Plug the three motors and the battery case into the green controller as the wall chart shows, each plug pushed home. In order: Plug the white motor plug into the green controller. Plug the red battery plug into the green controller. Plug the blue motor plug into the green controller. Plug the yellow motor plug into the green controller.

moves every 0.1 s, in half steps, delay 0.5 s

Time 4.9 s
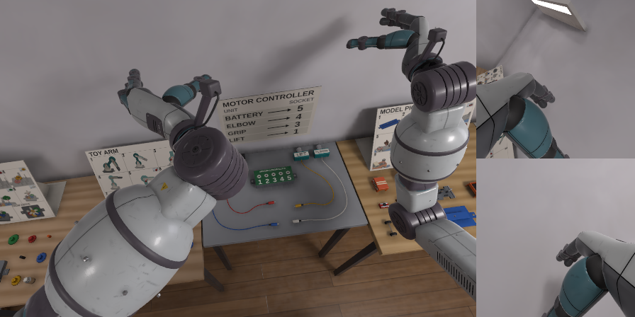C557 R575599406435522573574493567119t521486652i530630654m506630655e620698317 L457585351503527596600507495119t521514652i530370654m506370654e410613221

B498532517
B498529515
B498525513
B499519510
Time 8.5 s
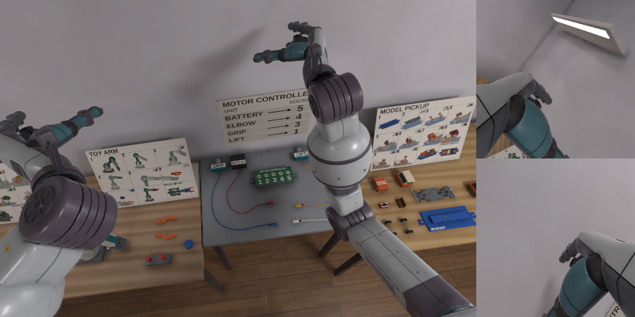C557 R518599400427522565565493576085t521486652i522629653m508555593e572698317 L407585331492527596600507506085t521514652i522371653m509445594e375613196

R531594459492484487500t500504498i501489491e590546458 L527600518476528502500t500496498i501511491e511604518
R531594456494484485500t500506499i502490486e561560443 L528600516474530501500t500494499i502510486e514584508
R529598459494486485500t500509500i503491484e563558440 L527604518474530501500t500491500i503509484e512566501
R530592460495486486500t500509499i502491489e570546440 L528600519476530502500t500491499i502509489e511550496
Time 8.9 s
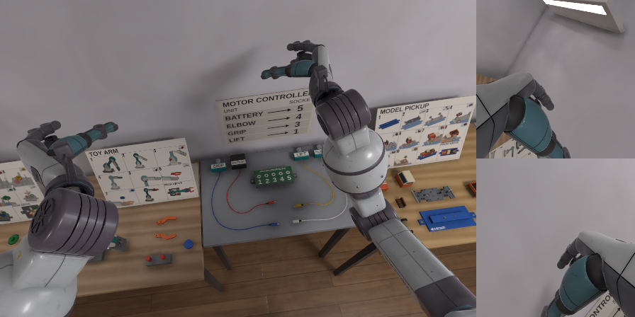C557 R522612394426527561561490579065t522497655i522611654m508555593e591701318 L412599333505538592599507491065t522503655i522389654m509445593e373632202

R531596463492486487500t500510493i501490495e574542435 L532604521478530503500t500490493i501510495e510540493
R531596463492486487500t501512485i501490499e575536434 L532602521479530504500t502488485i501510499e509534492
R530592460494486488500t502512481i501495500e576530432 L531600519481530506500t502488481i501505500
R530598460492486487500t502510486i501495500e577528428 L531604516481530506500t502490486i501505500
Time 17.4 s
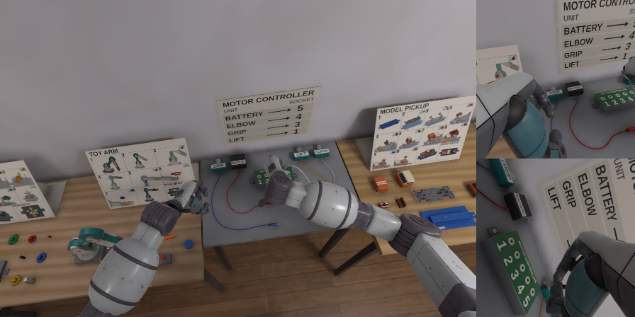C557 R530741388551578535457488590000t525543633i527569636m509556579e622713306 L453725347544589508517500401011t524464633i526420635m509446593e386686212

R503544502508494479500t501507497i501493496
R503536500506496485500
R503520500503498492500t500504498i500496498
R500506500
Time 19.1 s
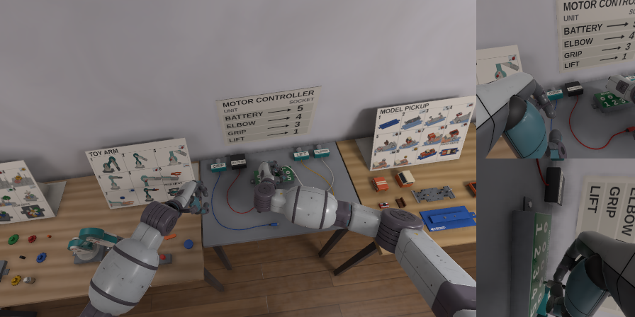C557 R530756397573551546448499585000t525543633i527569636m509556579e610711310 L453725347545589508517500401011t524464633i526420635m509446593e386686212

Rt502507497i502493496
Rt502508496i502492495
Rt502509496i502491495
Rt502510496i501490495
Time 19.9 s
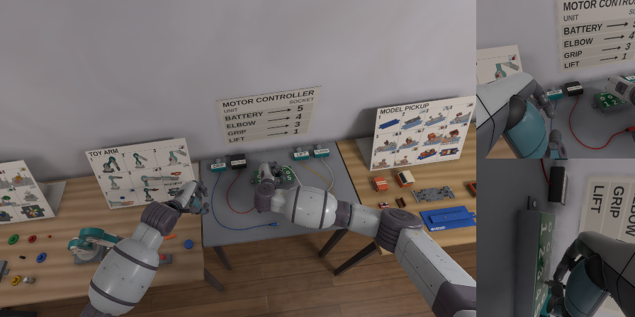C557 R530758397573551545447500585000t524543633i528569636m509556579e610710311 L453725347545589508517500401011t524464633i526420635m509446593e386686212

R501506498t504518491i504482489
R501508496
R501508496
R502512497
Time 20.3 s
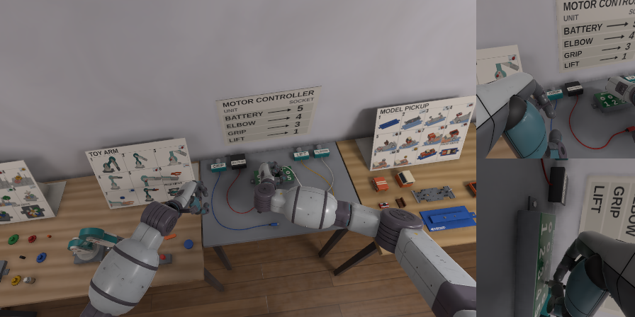C557 R530758397573551545447500585000t524543633i527569636m509556579e610710311 L453725347545589508517500401011t524464633i526420635m509446593e386686212

R501514498
R501514498
R502516497
R502518497 L499500502
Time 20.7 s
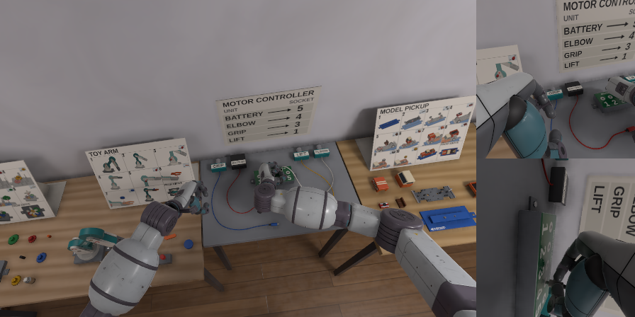C557 R530758397573551545447499585000t524544633i527570637m509556579e610711310 L453725347545589508517500401011t524464633i526420635m509446593e386686212

R502520497
R501516498
R502518497
R502520497t503517491
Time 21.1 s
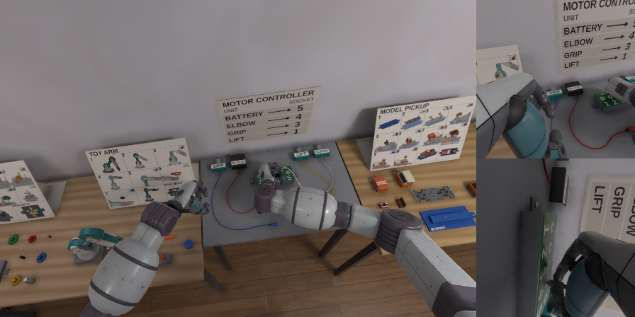C557 R530759397573551545448499585000t523544633i527570637m509556579e610711310 L453725347545589508517500401011t524464633i526420635m509446593e386686212

hold
hold
hold
R501512498t505515492i504483489
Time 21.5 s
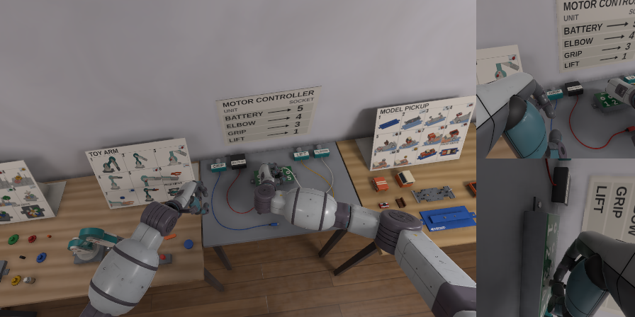C557 R530760397573551545448499585000t523544633i527570637m509556579e610711310 L453725347545589508517500401011t524464633i526420635m509446593e386686211

R501510498t502507497i502492496
R501508498t500499500i500500501
R501506498i500501500
hold
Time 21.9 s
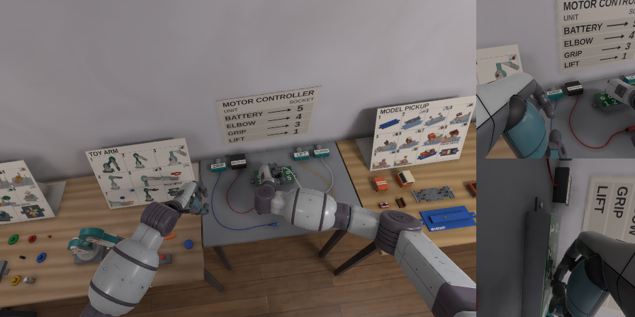C557 R530761396573551546448499585000t521544633i527570637m509556579e610712309 L453725347545589508517500401011t524464633i526420635m509446593e386686211

Rt500498500i500502500
R503502500t500497500i500502500
R501500498t501494500i499507499m500499502
R490494493t502491501i499512498m500499507
R478486486499500502500t502494500i499509498m500498509
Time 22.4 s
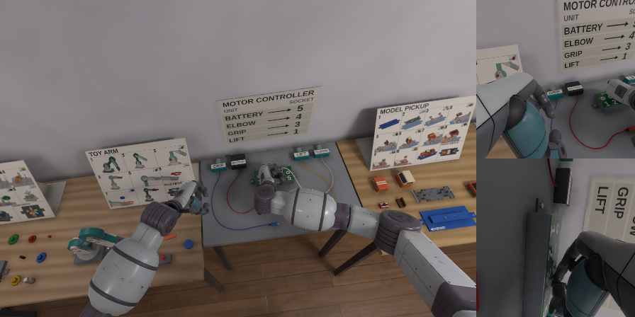C557 R530761396573551545447499585000t521544633i527571637m509556579e610712309 L453725347545589508517500401011t524464633i526420635m509446593e386686211

R469474481498500506500t502498500i500504499m500499509
R466464479496502509500i500499500m500500507e487494508
R464452475492504517500m500501505e488492509
R466444475490506523500
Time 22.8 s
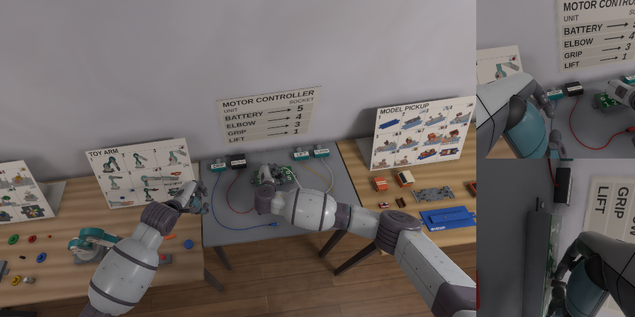C557 R530761396573551545447500585005t522540633i526575637m509555580e610712309 L453725347545589508517500401011t524464633i526420635m509446593e386686211

R484444475490506527500
R508452476488506529500
R541462476487506530500
R566472475485508534500
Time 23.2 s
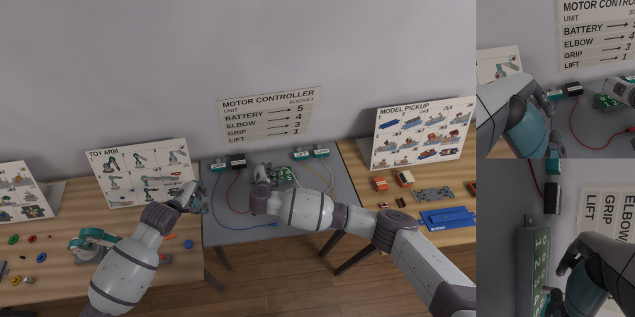C557 R523754392570556544448499585011t524536633i526581635m509554590e607711310 L453725347545589508517500401011t524464633i526420635m509446593e386686212

R585480477486508535500e599510465
R592482477486508535500e607506461 L506502499
R595482477486508535500m500500501e608504454 L525512504501500498500
R595484477483508535500 L548524506500500497500
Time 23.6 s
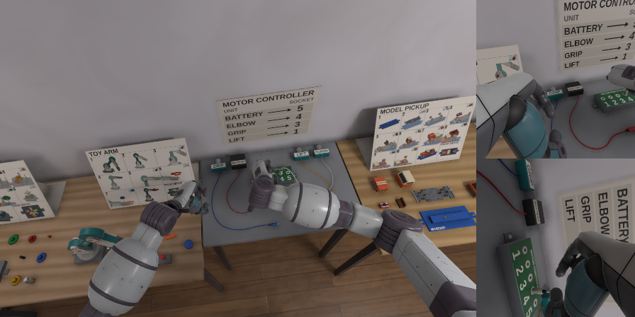C557 R521743386558573536452495588011t524536633i526581635m509555592e610712310 L453725347545589508517500401011t524464633i526420635m509446593e386686211

R594484478483508535500 L571534509500500497500
R596484480485508536500 L586542512501500496500
R597484478485508536500 L593546513501500496500
R598484476485508536500e606476430 L593544513501500496500
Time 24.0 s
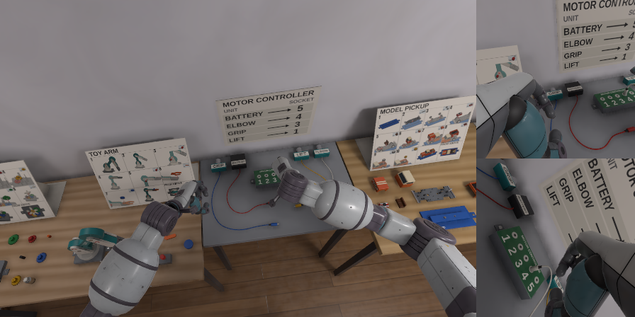C557 R538739380538589525459493591011t524536633i526581635m509555592e630714302 L454725347545589508517500401011t524464633i526420635m509446593e386686211

R596484475485508536500e605466427 L594544511501500496500
R595486477485508536500 L593546513501500496500
R595488477485506536500 L586546512501500496500
R595488477485506536500 L578550509501500496500
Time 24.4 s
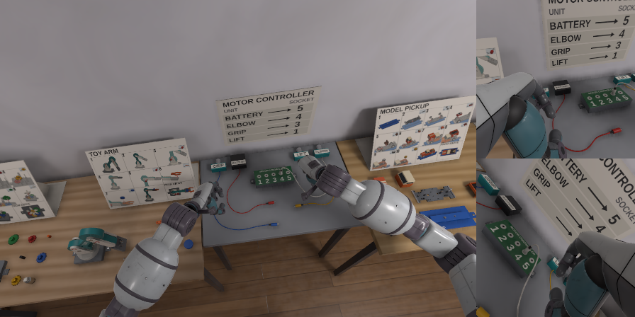C557 R557735375514598513466492594011t524536633i526581635m509555593e653714290 L470733349548587508517500401011t524464633i526420635m509446593e393698216

R595488477485508536500 L562558507502500497500
R592488477483508535500 L544562505502500497500
R580490480487506530500 L528554503
R562492487490504523500 L518544503
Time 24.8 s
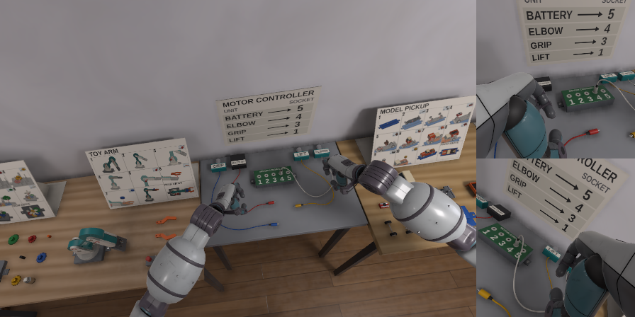C557 R577732369488599503473494596011t524536633i526581635m509555593e675708274 L490742352551586508517500401011t524464633i526420635m509446593e406714223

R533498493495502514500 L510526500
R511502498 L503510500
hold
hold
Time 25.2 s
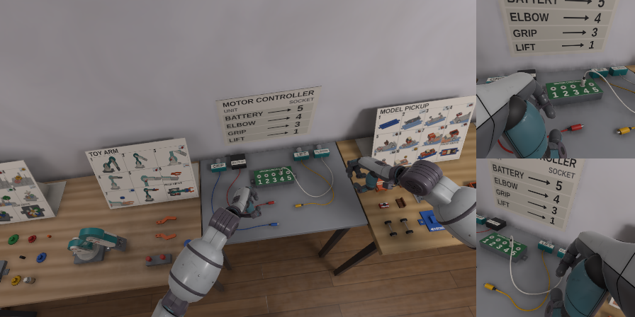C557 R596728364463593494479498598011t524536633i526581635m509555593e693696256 L502754354553584509516500401011t524464633i526420635m509446593e417724225

hold
L500500500
L506504505
L516512515
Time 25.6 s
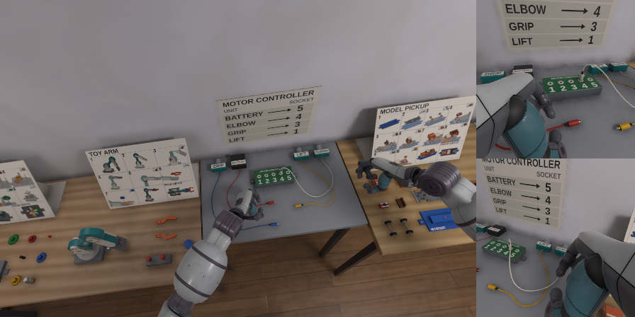C557 R601727362455589492480499598011t524536633i526581635m509555593e700689249 L504759354553584509516500401011t524464633i526420635m509446593e420727224

L528522523498502499500
L537530531
L540532530
L532532524
L522530517
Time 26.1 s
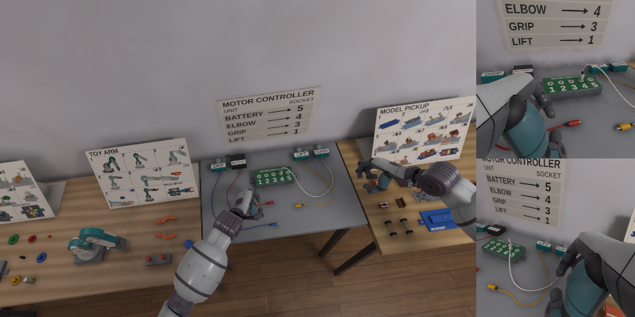C557 R601727362455589492480499598011t524536633i526581635m509555593e700689249 L505759354553584509517500401011t524464633i526420635m509446593e421727224

L512530507
L504526501
L503518500
L502510501
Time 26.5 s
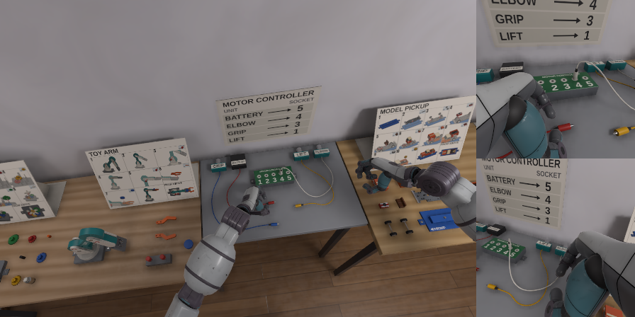C557 R601727362456589491480499598011t524536633i526581635m509555593e700689250 L512765360554584508515499401011t524464633i526420635m509446593e428731230

L500506500
hold
hold
hold
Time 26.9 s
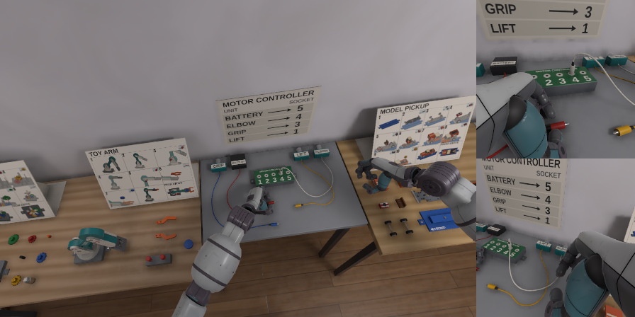C557 R601727362455589491480499598011t524536633i526581635m509555593e700689250 L515771362554584508516499401011t524464633i526420635m509446593e432734232

Lt499497500i500503500
Lt499495500i500505500
L500502500
Li501505500
L500502500i500505500
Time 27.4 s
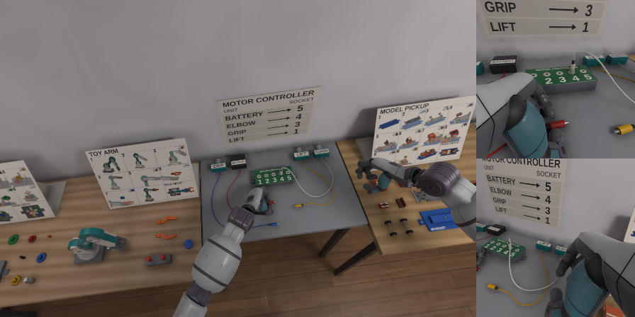C557 R601727362455589491480499598011t524536633i526581635m509555593e700689249 L515772362554584508516500401011t525464633i526420635m509446593e433734231

hold
Lt499498500i500505500
Lt499497500i500505500
Lt499496500i500500501
Lt499499500i500501499
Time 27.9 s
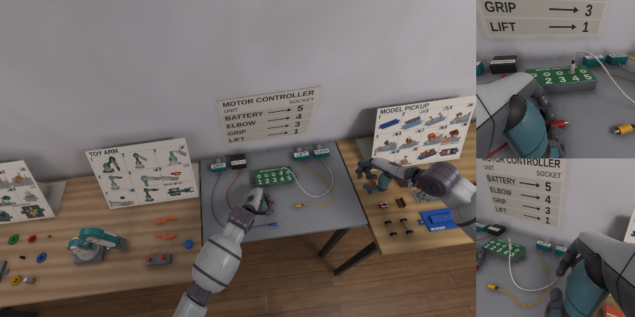C557 R601727362455589491480499598011t524536633i526581635m509555593e700689249 L515772362554584508516500401004t525460633i527425635m509446593e433734231

Lt500498499i501502498m500500497
Lt500497498i501505497m500501496
hold
Lt500495499i501506498m500500496
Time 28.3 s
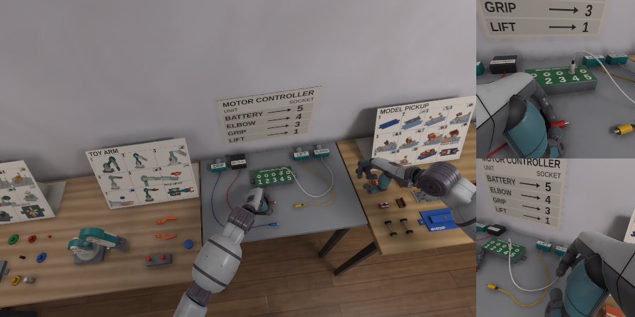C557 R601727362455589492480499598011t524536633i526581635m509555593e700689249 L515772362554584508516500401001t525459633i527430636m509446593e433734231

Lt500495499i501505498m500500496
Lm500500496
Li501505498m500500496
L500492500500502503500t500492497i501507497m500500496
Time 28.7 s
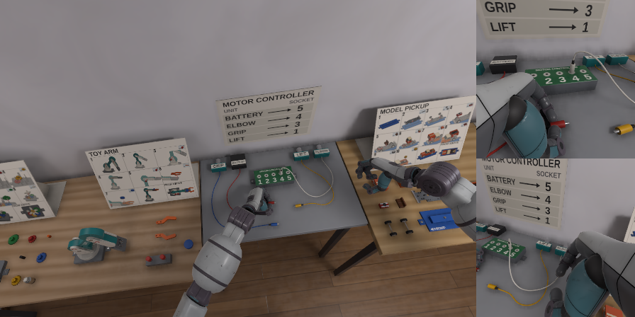C557 R601727362455589491480499598011t524536633i526581635m509555593e700689249 L515772362554584508516500401000t525458633i527430635m509446590e433734231

L502476501501504508500i501508496m500500496
L505462504502504514500i501507496m500500496
L508456506504504518500t501495498i501505498m500499497
L513454512505506524500t501494498
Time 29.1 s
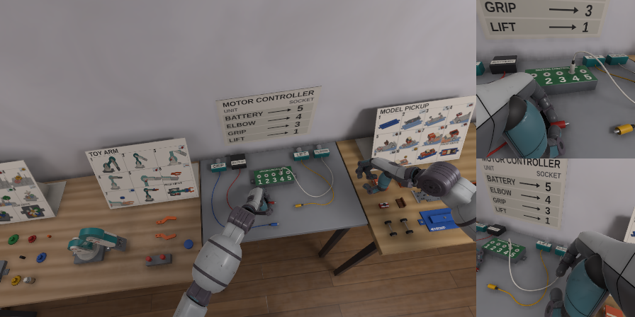C557 R601727362455589492480499598011t524536633i526581635m509555593e700689249 L515772362554584508516500401000t525457633i528431635m509446586e433734231

L517452520503508530500t501496498i501504498m500498499
L522450524505508534500t501495498i501505497
L522450527506508535500t501494498i501506497
L524450528505508536500t501493497i501507497
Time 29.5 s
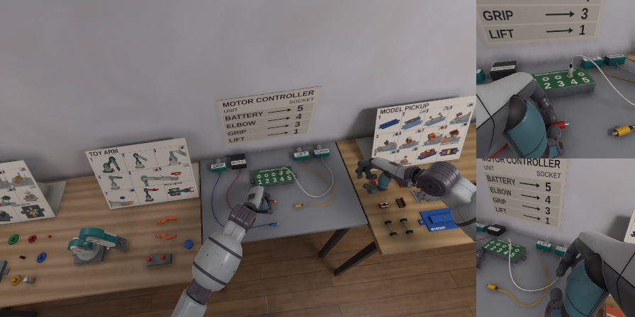C557 R601727362455589492480499598011t524536633i526581635m509555593e700689250 L515767363549587508514501401000t524457633i527431635m509446581e432733234

L524450528505508536500
L527458528503508535500t501492496i501508496e525474576
L527464530503508535500t501492497i501507496
L527466533505508536500i501508496
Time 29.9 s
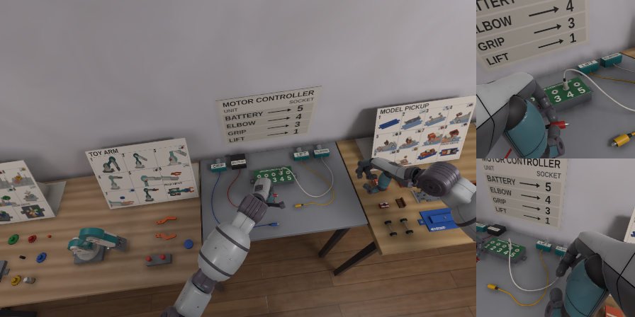C557 R601727362456589492480499598011t524536633i526581635m509555593e700689249 L518757366531595509508507401000t524457633i528431636m509444579e435731244

L530472533506508535500t502491496
L531480536506508535500t502492496
L532484537505508536500t501495497i501505497
L535488539505508536500t501496498i501504498
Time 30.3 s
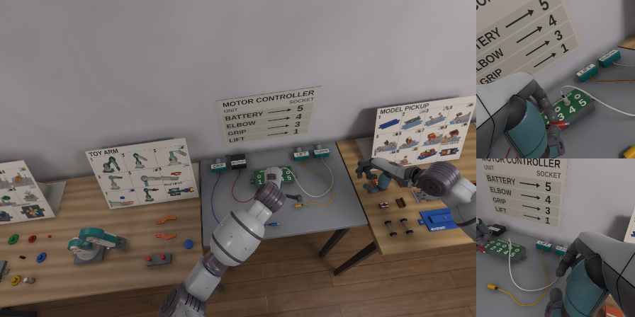C557 R601727362456589491480499598011t524536633i526581635m509555593e700689250 L522748372505599512499512401000t524457633i527431636m509444579e440727260

L535494539506510535500t501495498
L534498541506510535500t501494497i501505497e543470553
L534498541506508535500t501493497i501506497e546468552
L534498541506508535500t501492497i501507497e548470549
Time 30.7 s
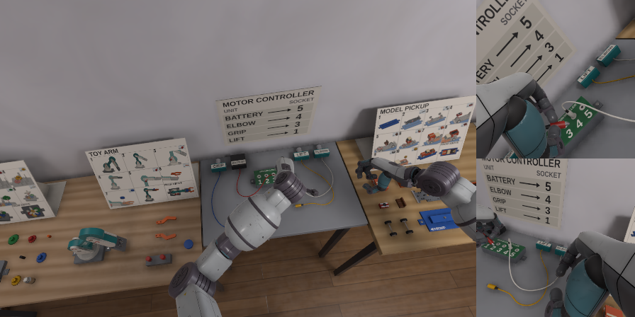C557 R601727362456589491480499598011t524536633i526581635m509555593e700689250 L527742380480597517490515402000t525457633i527431636m509444579e448721274

L531504539505508534500t501491496i501508496e547474541
L526512532506508532500e540480530
L518524523506508532500t502491496e530486520
L506540512504508531500
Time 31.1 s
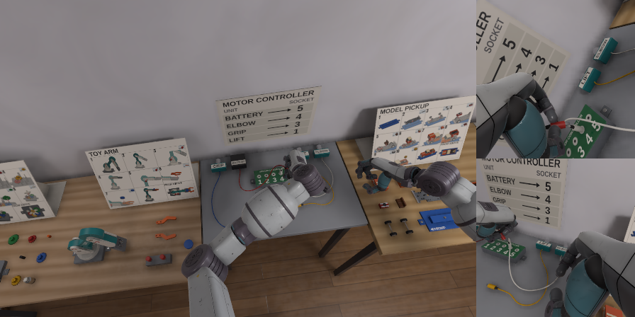C557 R601728362456589491480500598011t524536633i526581635m509555593e700689250 L533740389456587523479515403000t525457633i527431636m509444579e458715287

L496550502505508529500
R500498500 L493548492506508525500t501494497i501506497
L492544481503506520500t501496498i501504498
L492530481502504514500t500496499
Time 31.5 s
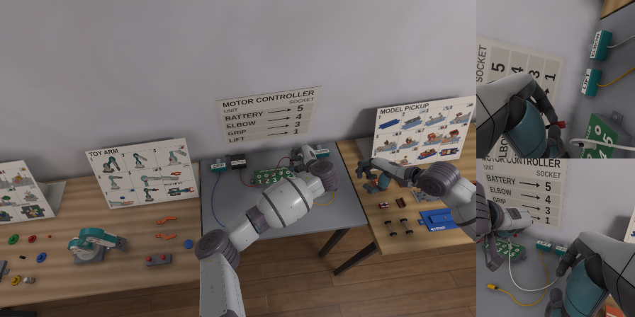C557 R601727362456589491480499598011t524536633i526581635m509555593e700689250 L539740398437572529470512405000t524457633i527431636m509444579e468710296

Lm500500501
Li501505498
hold
L500502500
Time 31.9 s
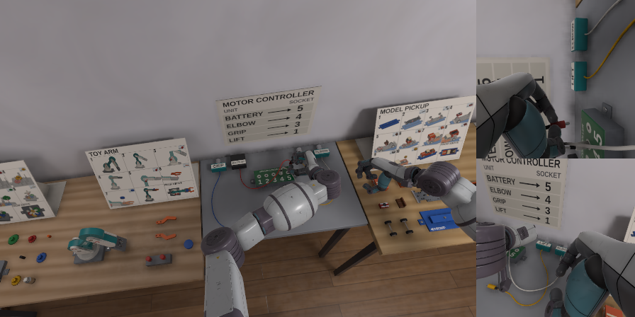C557 R601727362456589491480499598011t524536633i526581635m509555593e700689250 L538749399425555535463508408000t525457633i527431636m509444579e472710297

Lt500495498m500501501
hold
hold
L500502500t501494497
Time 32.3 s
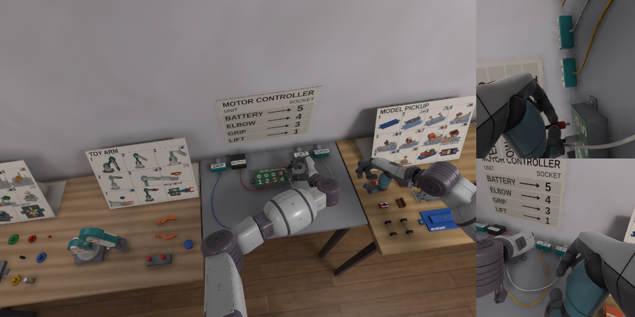C557 R601727362455589492480499598011t524536633i526581635m509555593e700689249 L537752397422550537461507408000t524457634i528431636m509444579e471711295

L499506502501500498500i501505497m500499499
L499508504504500498500
L499510504504500498500
L499510502502500497500
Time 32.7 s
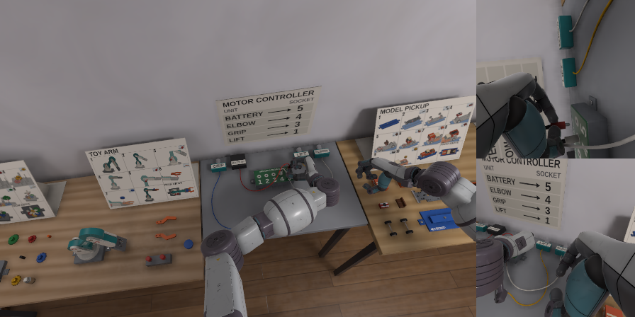C557 R601727362455589491480499598011t524536633i526581635m509555593e700689249 L537753397422550537461507408000t524457634i528431636m509445580e471711295

L499512502
L499510502
L500510500e499496502
L500508500
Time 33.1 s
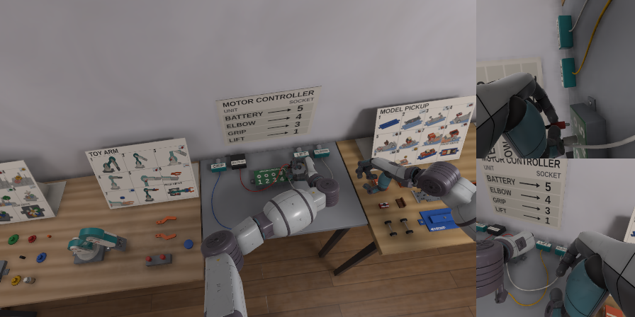C557 R601727362455589491480499598011t524536633i526581635m509555593e700689249 L537754397422551538461508408000t524457634i528431636m509444580e471712295

L500506500
L500506500m500500499
Lt501493498i501507497
Lt502492497i501508496
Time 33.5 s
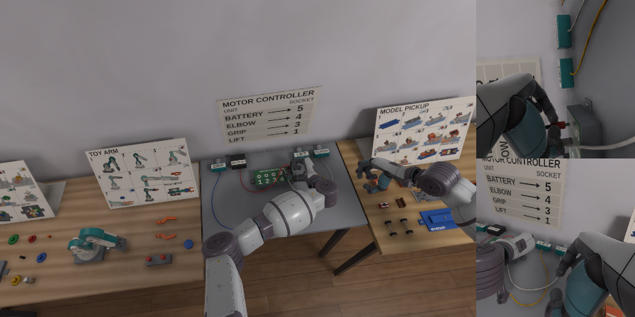C557 R601727362455589491480499598011t524536633i526581635m509555593e700689249 L537756398423551538461509408000t524457634i528431636m509444579e471713294

Lt502491496
Lt502490496i501510495
Lt502489495i502511494
Lt503486493i503513492
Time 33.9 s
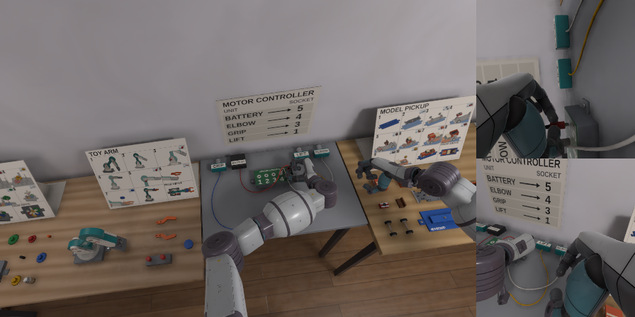C557 R601727362455589491480499598011t524536633i526581635m509555593e700689249 L537757398423551538461510408000t524457633i528431636m509444579e471712295

L498504499t503484492i503515491m500500501
Lt503483492
L500506497i501516490
L501508496t503483491i501517489
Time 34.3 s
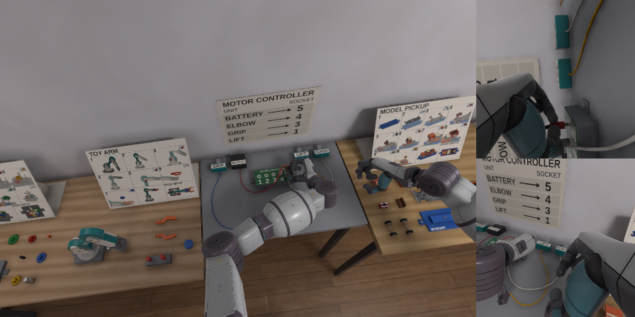C557 R601727362455589491480499598011t524536633i526581635m509555593e700689249 L537757398423551538461510408000t523457633i527431636m509444579e471712295

L500510497t503482491i502518489
L498510499
L500512497
L500514497
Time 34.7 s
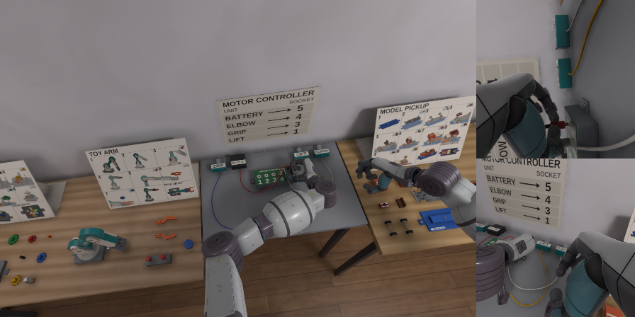C557 R601727362455589491480499598011t524536633i526581635m509555593e700689249 L537757398423551538461510408000t524456633i530431636m509444579e471712294

L500516497
L500518497
L498518499
L498520499
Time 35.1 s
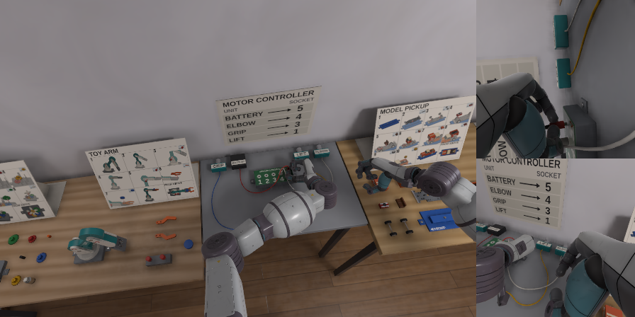C557 R601727362455589492480499598011t524536633i526581635m509555593e700689249 L537758397423551538461510408000t523456633i528431637m509444579e471713294

L498518499
L498516499
hold
hold
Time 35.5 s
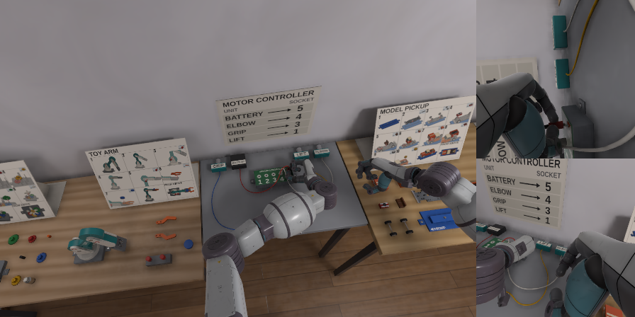C557 R601727362455589491480499598011t524536633i526581635m509555593e700689249 L537758397423551538461510408000t521455633i528430637m509444579e472713294

hold
hold
L498514499
L498512499t505491495i501510492m500501503
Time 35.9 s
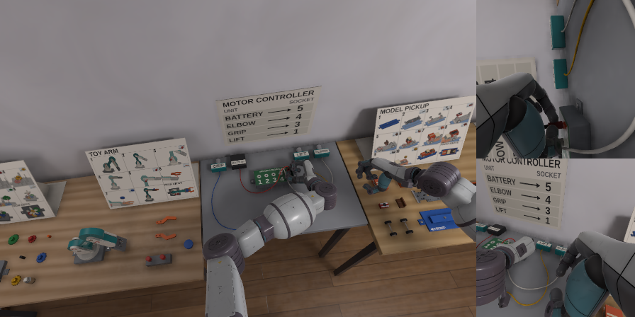C557 R601727362455589492480499598011t524536633i526581635m509555593e700689249 L537760397423551538461510408000t521455633i528430637m509444579e472713294

L498510499t504502499i499497497m500500507
L498506499t503508500i498490498m500503511
Lt504510501i499489499m500501510
Lt502510502m500502505
Lt502507501i500497500m500499503
L501500498t500501500
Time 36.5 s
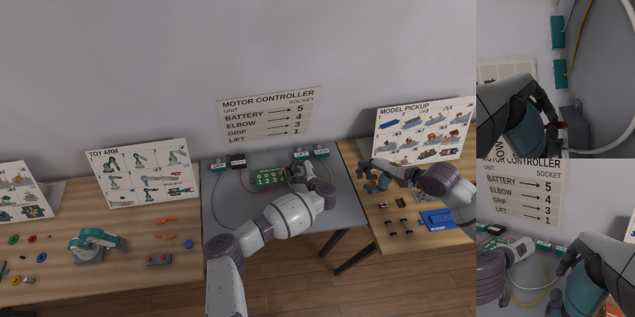C557 R601727362455589491480499598011t524536633i526581635m509555593e700689249 L537760397423551538461510408000t520455633i527430637m509445581e472714294

L512494494t499498500i500501500
L524486488
L532476484499500494500
L534466481498498489500e509496504
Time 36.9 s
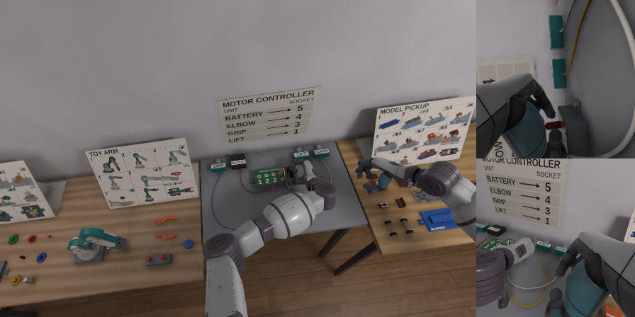C557 R601727362455589492480499598011t524536633i526581635m509555593e700689250 L537760397423551538461510408012t525465633i526419635m509446591e472714293

L536452479496496482500e508494506
L535444477494494475500e506498502
L525450471492494471500
L507460465493494470500
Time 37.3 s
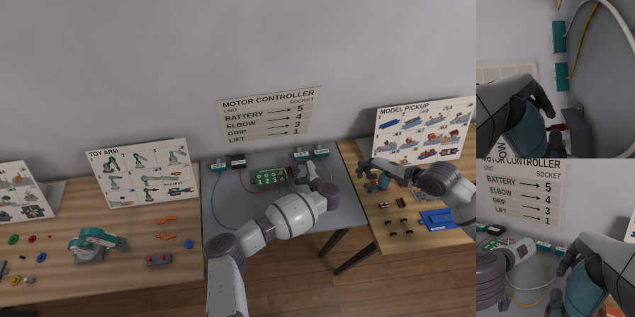C557 R601727362455589492480499598011t524536633i526581635m509555593e700689249 L540758395423552538461510408011t524464633i526419635m509446593e473714294

L479474454493494467500
L459486444491494466500
L446498439492492464500e427530445
L440502437492492464500e421528438
